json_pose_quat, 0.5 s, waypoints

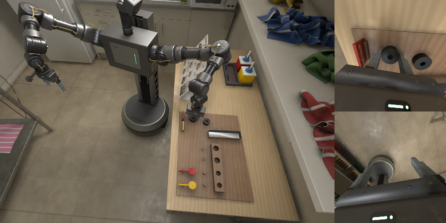R 511 -300 154, 0 0 -100, 0 -100 0, 110. L 327 576 23, 1 0 -100, -13 99 0, 45. Base. Camera 910 601 949, -51 -18 -84, -37 93 2
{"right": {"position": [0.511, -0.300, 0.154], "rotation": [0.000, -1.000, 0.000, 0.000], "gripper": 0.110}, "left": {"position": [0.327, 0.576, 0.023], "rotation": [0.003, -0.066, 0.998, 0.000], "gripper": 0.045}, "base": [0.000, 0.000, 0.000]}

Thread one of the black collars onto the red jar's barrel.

{"left": {"position": [0.315, 0.589, 0.050], "gripper": 0.036}}
